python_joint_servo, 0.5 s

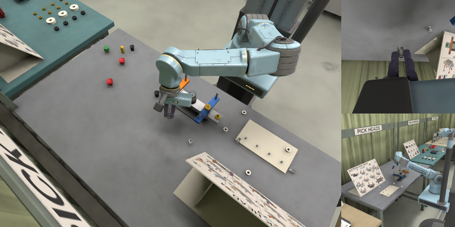R joints -37 64 -85 96 59 98 61, 653 -21 110, 36 20 -91, -50 87 -1, 12. Torso joints 482. Base. Camera 951 228 775, -40 -31 -86, -63 78 1
arm.servo_j([-0.647, 1.114, -1.481, 1.672, 1.025, 1.703, 1.066])
arm.gripper.move(0.012)
torso.move(0.482)
base.move(0.000, 0.000, 0.000)

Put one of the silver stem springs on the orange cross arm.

arm.servo_j([-0.622, 0.948, -1.519, 1.830, 0.867, 1.707, 0.896])
arm.gripper.move(0.000)
